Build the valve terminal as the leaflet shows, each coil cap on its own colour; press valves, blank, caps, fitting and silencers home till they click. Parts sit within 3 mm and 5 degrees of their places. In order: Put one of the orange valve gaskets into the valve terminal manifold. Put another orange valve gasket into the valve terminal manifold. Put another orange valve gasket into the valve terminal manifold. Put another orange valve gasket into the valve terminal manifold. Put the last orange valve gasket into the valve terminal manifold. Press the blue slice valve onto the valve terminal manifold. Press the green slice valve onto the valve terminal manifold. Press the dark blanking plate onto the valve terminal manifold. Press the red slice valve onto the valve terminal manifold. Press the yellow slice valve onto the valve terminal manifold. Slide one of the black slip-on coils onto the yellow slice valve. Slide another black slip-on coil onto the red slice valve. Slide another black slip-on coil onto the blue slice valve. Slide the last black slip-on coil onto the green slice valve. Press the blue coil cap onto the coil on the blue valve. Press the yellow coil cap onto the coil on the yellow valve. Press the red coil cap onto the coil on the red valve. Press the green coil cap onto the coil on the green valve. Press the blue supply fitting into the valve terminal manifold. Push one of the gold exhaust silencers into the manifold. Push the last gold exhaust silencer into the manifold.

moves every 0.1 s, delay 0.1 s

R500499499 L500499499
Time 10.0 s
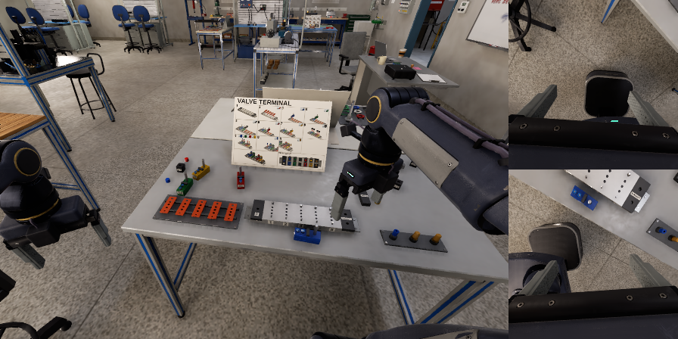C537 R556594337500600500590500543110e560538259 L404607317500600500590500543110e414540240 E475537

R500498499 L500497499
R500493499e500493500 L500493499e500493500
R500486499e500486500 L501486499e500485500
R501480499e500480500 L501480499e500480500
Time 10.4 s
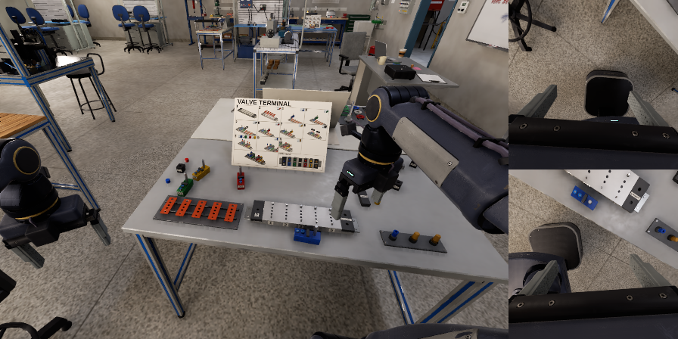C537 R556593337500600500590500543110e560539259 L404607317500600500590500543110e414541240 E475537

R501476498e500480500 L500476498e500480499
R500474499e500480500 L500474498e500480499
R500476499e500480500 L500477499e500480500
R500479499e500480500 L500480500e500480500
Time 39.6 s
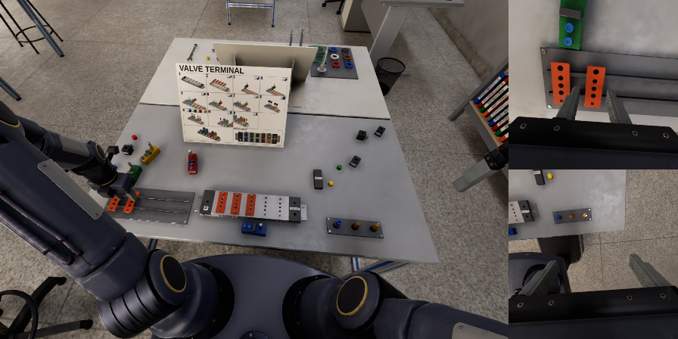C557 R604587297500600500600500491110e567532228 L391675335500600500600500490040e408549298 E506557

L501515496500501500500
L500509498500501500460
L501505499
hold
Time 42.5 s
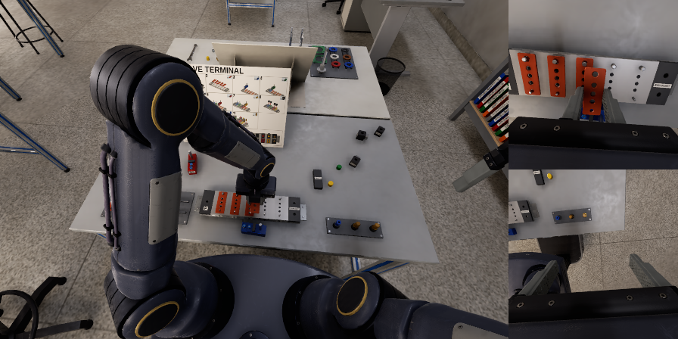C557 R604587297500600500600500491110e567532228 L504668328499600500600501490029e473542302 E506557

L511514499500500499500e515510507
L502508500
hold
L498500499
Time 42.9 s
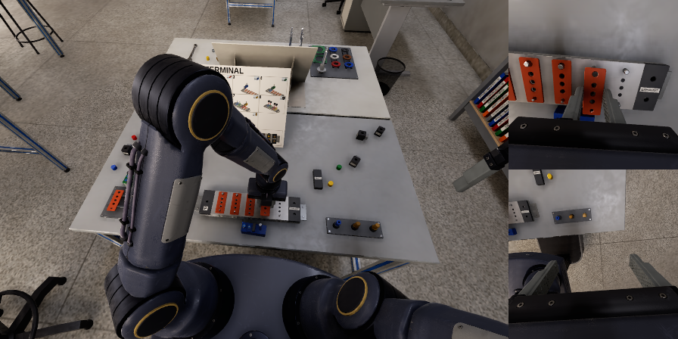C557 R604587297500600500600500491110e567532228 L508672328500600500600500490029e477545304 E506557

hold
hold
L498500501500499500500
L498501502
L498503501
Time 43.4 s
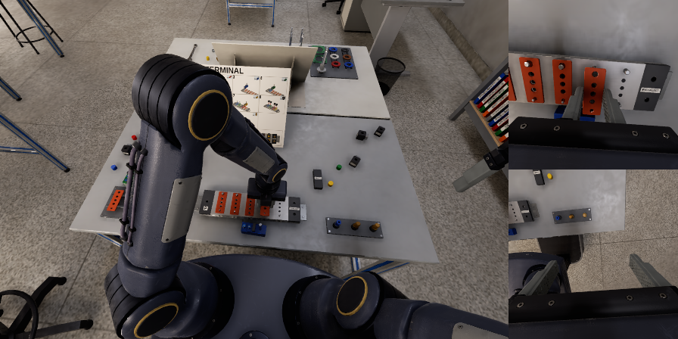C557 R604587297500600500600500491110e567532228 L507672329500600500600500491029e477545305 E506557

L499505500
L499505499
L499505499
L499506499
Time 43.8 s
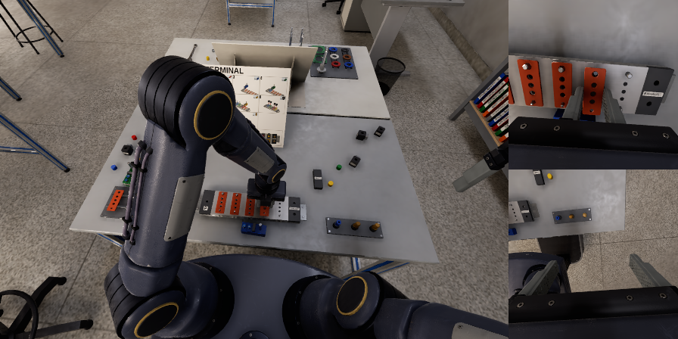C557 R604587297500600500600500491110e567532228 L507674329500600500600500491029e478547306 E506557

L499506499
L499504499
L499502499
hold
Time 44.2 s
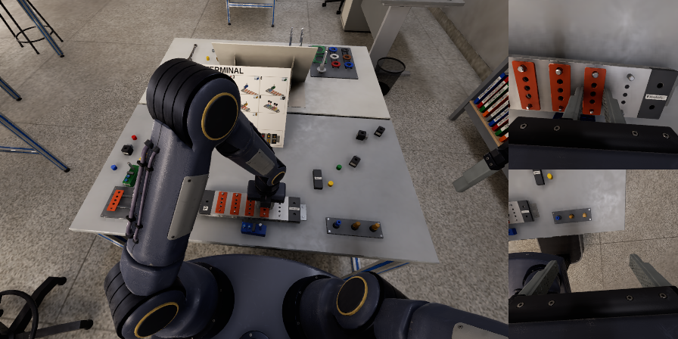C557 R604587297500600500600500491110e567532228 L507677329500600500600500491029e480548307 E506557

hold
L499500499500500500511
hold
hold
hold
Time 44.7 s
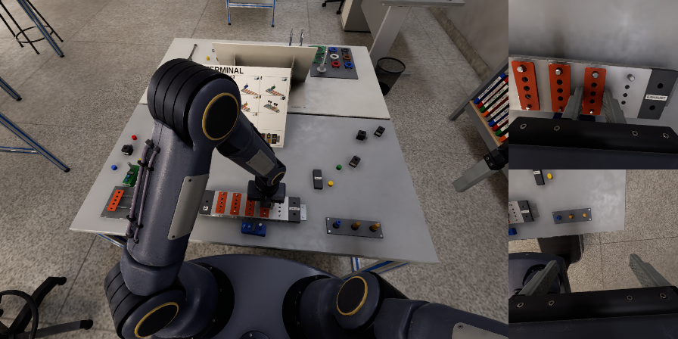C557 R604587297500600500600500491110e567532228 L507677329500600500600500491040e480548307 E506557

L498496499
L496489499
L485483500
L466482501
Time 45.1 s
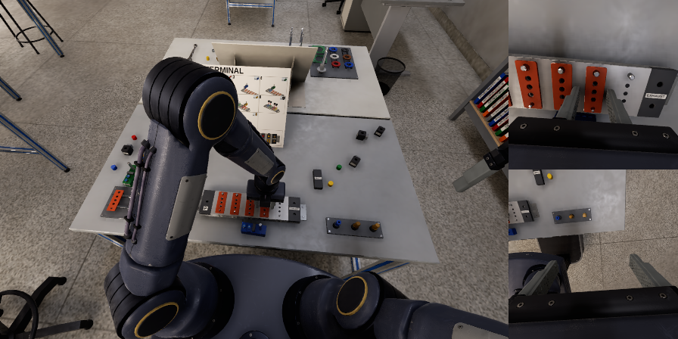C557 R603587297500600500600500491110e567532228 L506674329500600500600500491040e475545305 E506557

L451486503
L442492503
L437496503
L436497503
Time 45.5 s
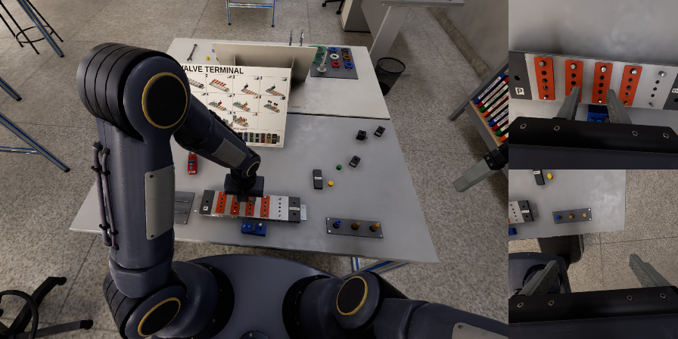C557 R604587297500600500600500491110e567532228 L484669330500600500600500491040e458540304 E506557

L437498503
L439498503
L436498503
L438498503
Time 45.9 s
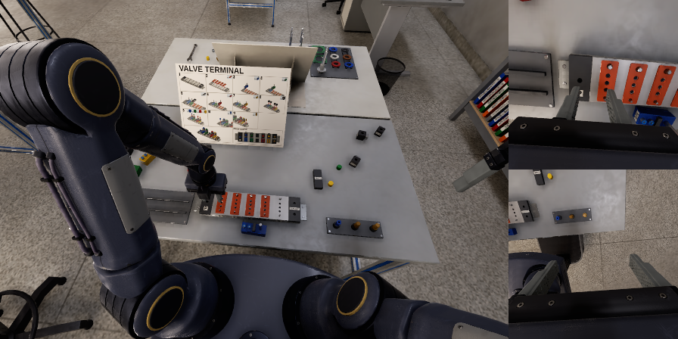C557 R604587297500600500600500491110e567532228 L460668332500600500600500491040e443539302 E506557

L437498503
L438498503
L438497503
L439497504
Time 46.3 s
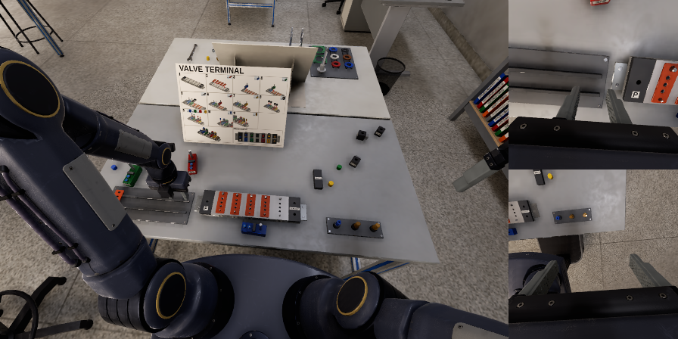C557 R604587297500600500600500491110e567532228 L429667333500600500600500491040e424540295 E506557

L440498503
L437498503
L438498503
L438499503
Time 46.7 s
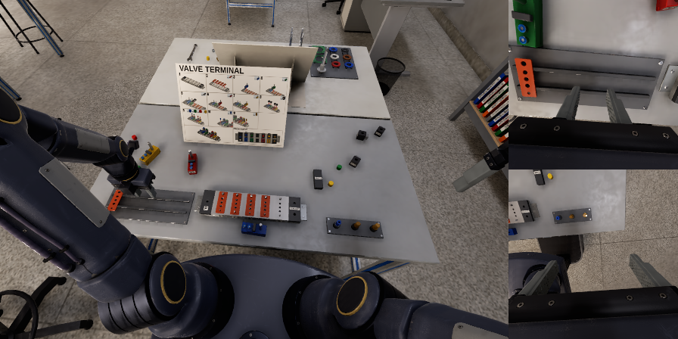C557 R604587297500600500600500491110e567532228 L403666335500600500600500491040e414543293 E506557

L441503503
L447509503
L462515502
L483516501
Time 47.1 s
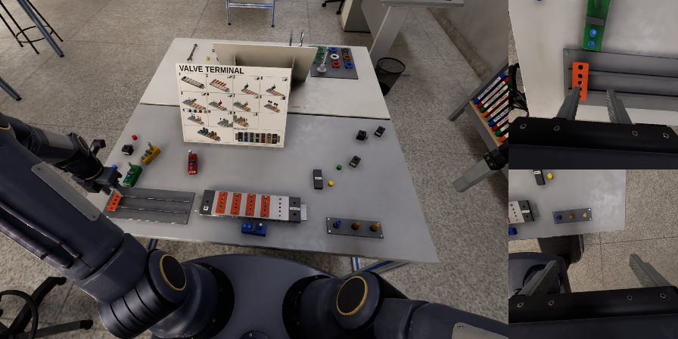C557 R604587297500600500600500491110e567532228 L378669336500600500600500491040e405551296 E506557

L496513500
hold
hold
hold
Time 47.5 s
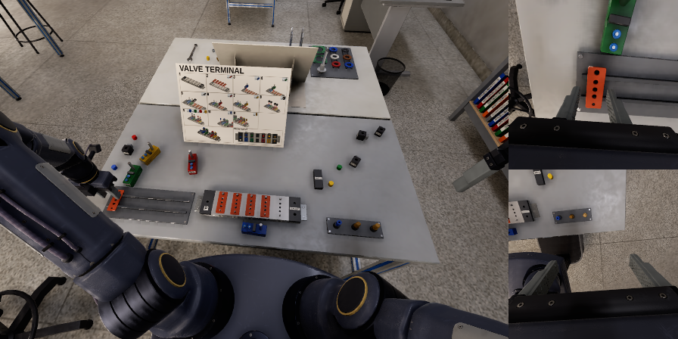C557 R604587297500600500600500491110e567532228 L376674336500600500600500491040e404553298 E506557

L502507497
L503514495
L502514495
L501510497500500500460
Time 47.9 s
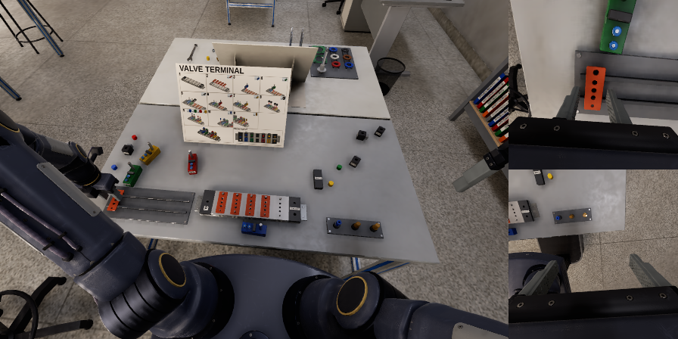C557 R604587297500600500600500491110e567532228 L377678335500600500600500491040e403555300 E506557

hold
hold
hold
hold
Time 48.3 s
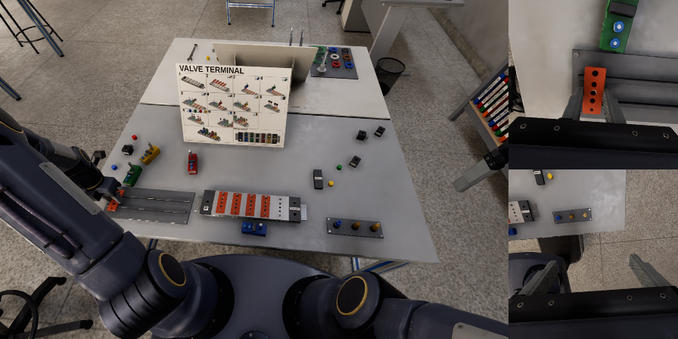C557 R604587297500600500600500491110e567532228 L377680335500600500600500491029e402556300 E506557

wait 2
L502492499
L507485499
L524481498
L543482497
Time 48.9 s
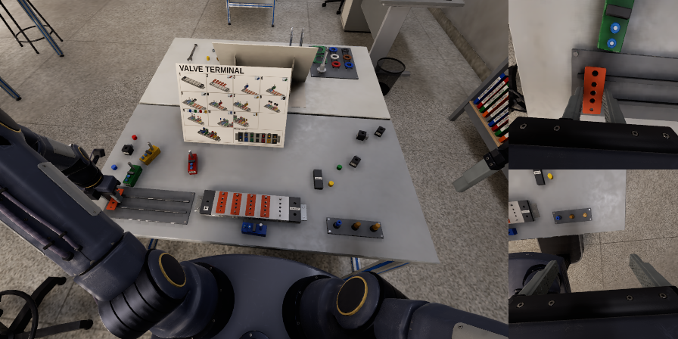C557 R604587297500600500600500491110e567532228 L379676335500600500600500491029e406551298 E506557

L557487496
L564492495
L566495495
L567496495
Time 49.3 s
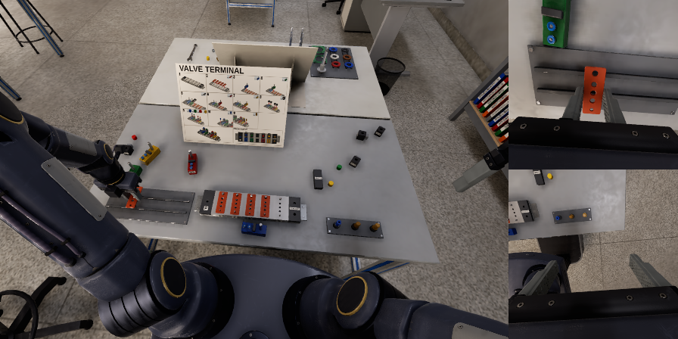C557 R604587297500600500600500491110e567532228 L401671334500600500600500491029e415545297 E506557

L567496495
L568496494
L568496494
L566496495
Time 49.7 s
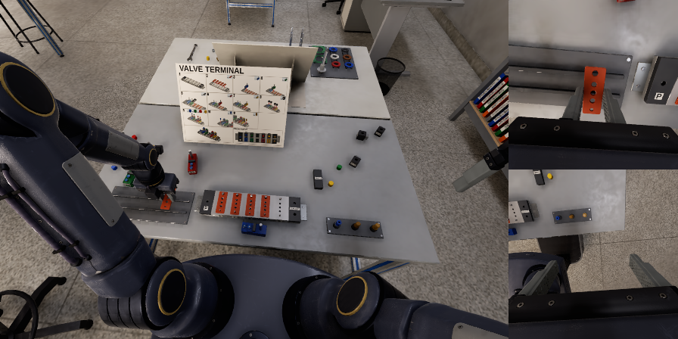C557 R604587297500600500600500491110e567532228 L430669332499600500600501491029e428540298 E506557

L568496495
L567496495
L567496495
L567496495
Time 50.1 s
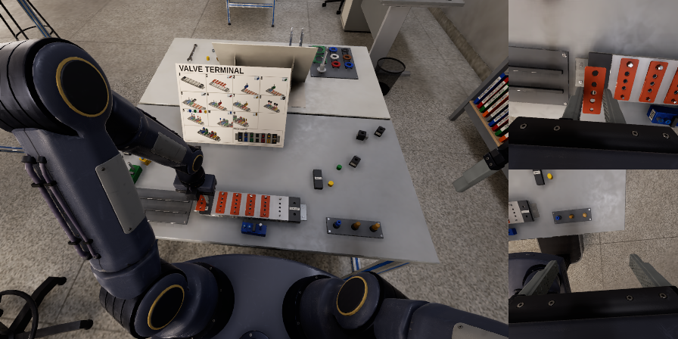C557 R604587297500600500600500491110e567532228 L463668330499600500600501491029e450538301 E506557

L566496495
L567496495
L568496495
L567497495
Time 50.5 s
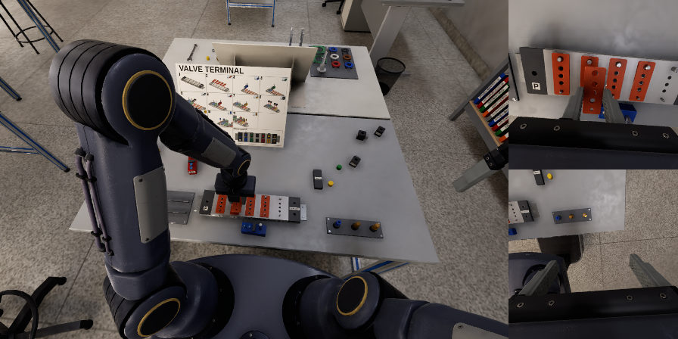C557 R604587297500600500600500491110e567532228 L488666329499600500600501491029e464539300 E506557

L562502495
L555508496500501499500
L535513497
L514515499
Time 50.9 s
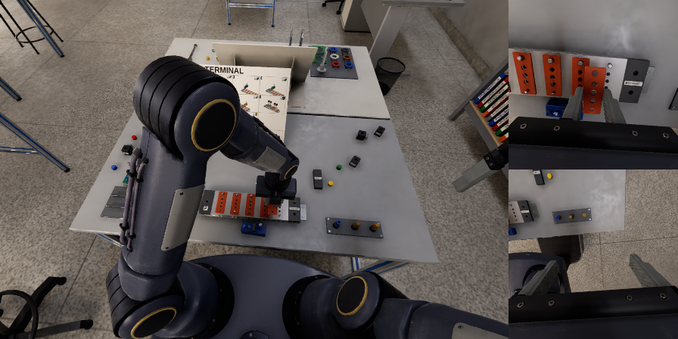C557 R603587297500600500600500491110e567532228 L516668327499600500600501491029e482544300 E506557

L503510499
hold
hold
L499499500
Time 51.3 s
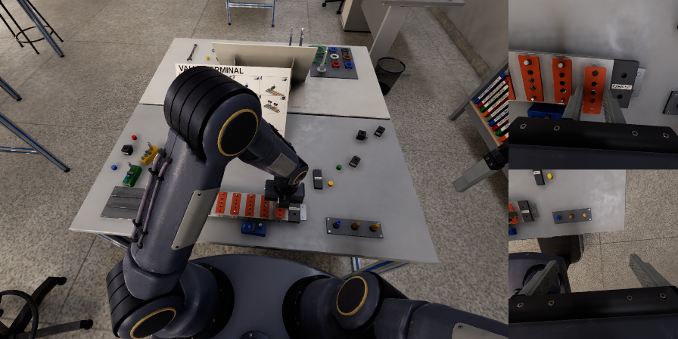C557 R603587297500600500600500491110e567532228 L520672326500600500600500490029e486547301 E506557

hold
L498501502
L498502503500499500500
L498503502
L499504500
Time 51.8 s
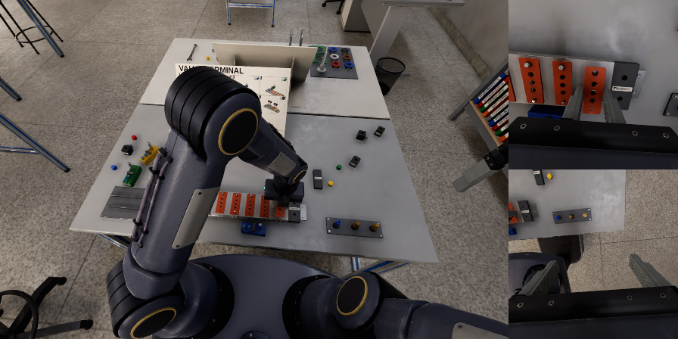C557 R604587297500600500600500491110e567532228 L520673328500600499600500491029e486548302 E506557

L499505499
L499505499
L499505499
L499506500
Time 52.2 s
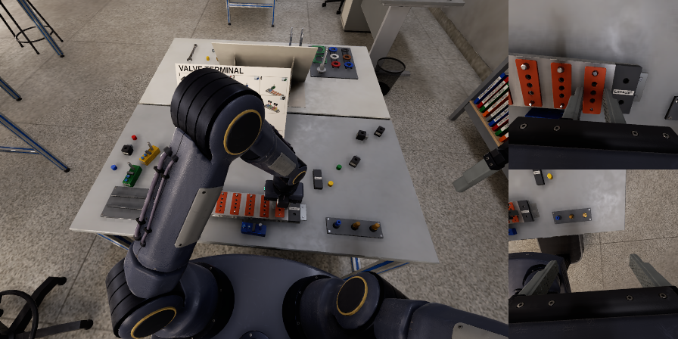C557 R604587297500600500600500491110e567532228 L520675328500600499600500491029e487550303 E506557

L499504500
L499502500
hold
hold
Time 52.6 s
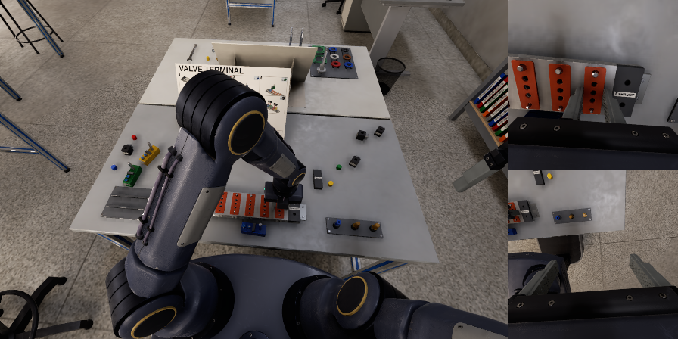C557 R603587297500600500600500491110e567532228 L520676328500600499600500491029e488550304 E506557

hold
L499499500501500500511
hold
hold
hold
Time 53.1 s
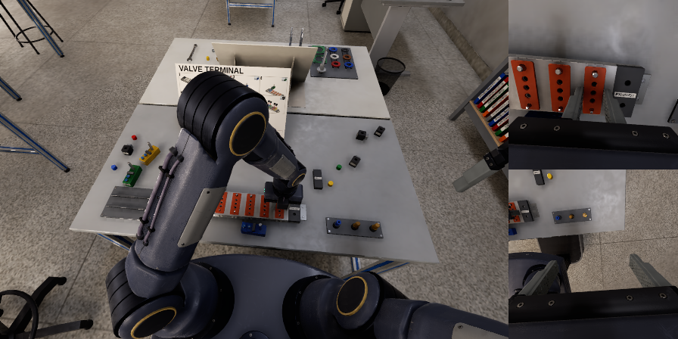C557 R603587297500600500600500491110e567532228 L520677328500600500600500491037e488550304 E506557

hold
hold
L498496498
L498488498500501500500
L495481495500510500500
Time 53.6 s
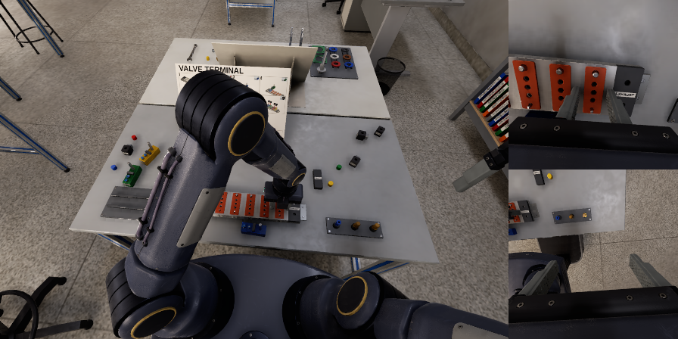C557 R603587297500600500600500491110e567532228 L519675328500600500600500491040e488550303 E506557

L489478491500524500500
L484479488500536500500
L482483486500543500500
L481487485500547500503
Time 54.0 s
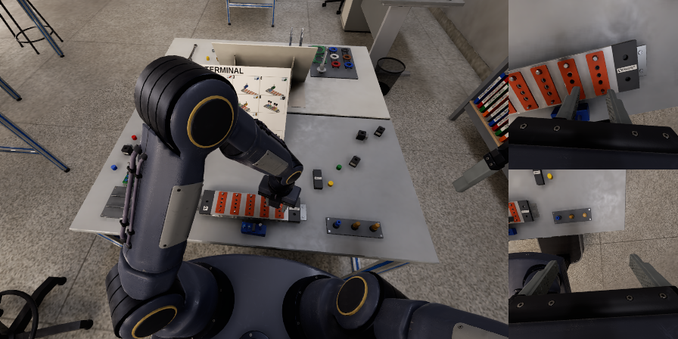C557 R603587297500600500600500491110e567532228 L515667324500600500588500452040e479544301 E506557

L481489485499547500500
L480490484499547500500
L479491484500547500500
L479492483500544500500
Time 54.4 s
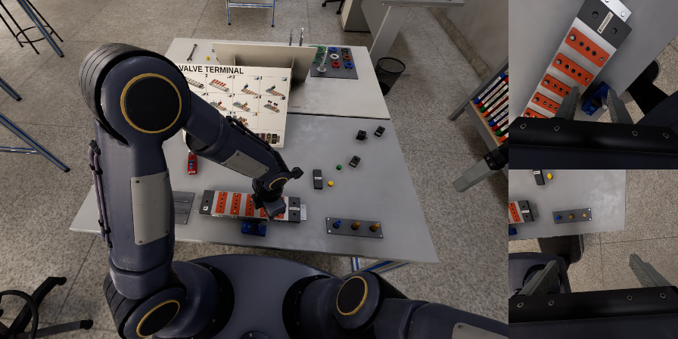C557 R604587297500600500600500491110e567532228 L507662317500600500535500406043e465540302 E506557

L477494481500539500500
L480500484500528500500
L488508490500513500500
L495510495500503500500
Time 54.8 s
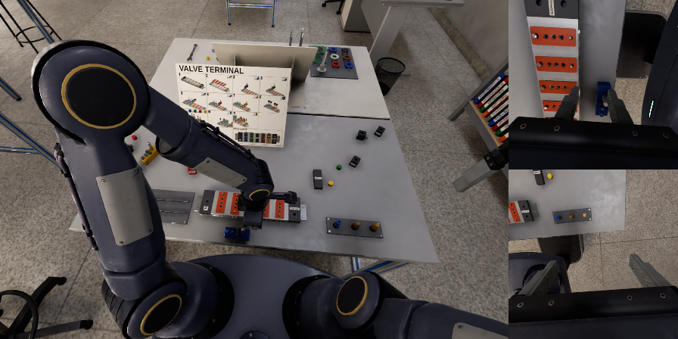C557 R604587297500600500600500491110e567532228 L498662311500600500485500401043e456538301 E506557

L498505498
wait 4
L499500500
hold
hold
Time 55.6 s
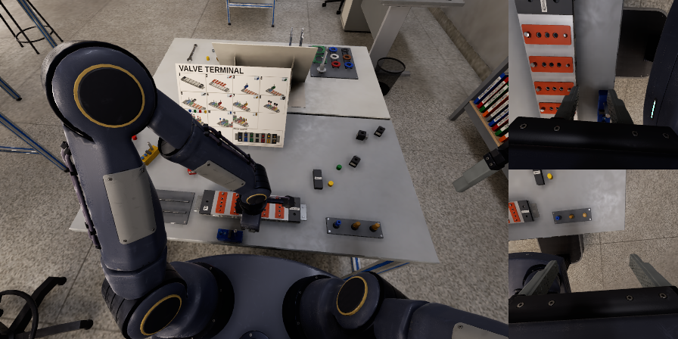C557 R604587297500600500600500491110e567532228 L498663310500600500485500401043e456539302 E506557

L499500499
hold
R498501500500500500460 L497499498
R494508506500500500460 L488497496
R489517513500500500460 L475494492500499500500
R483528521 L462493488500497500500
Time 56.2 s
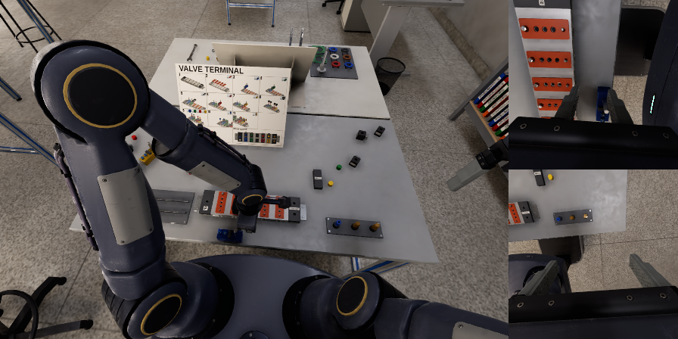C557 R602590299500600500600500491110e567531229 L494663309500600500485500401043e455538301 E506557

R477537529500500500460 L456494486500496500500
R474542533501500500460 L468501490
R474543534501500500466 L484509495
R474545536 L494508498
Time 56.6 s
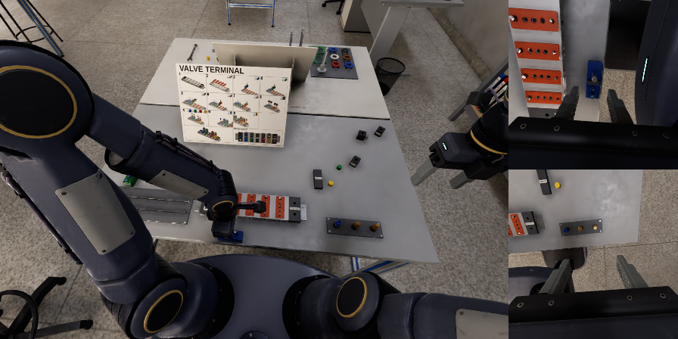C557 R591609314500600500600500491070e576531240 L479663305500600500489500401043e444535295 E506557

R475545536
R474545534
R473545534
R473544535
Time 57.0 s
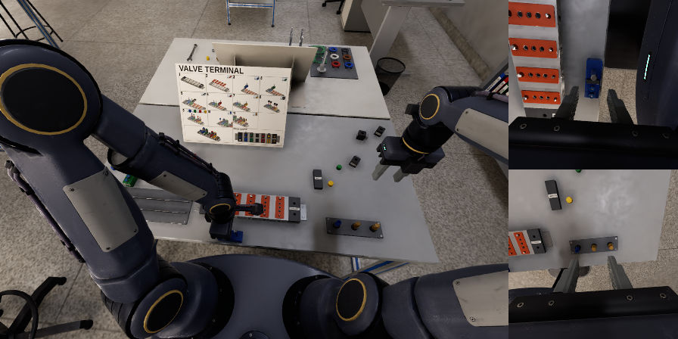C557 R581627328500600499600500491043e583534255 L479663304500600500489500401043e444535295 E506557

R473544536
R474544535
R474545535
R475544534
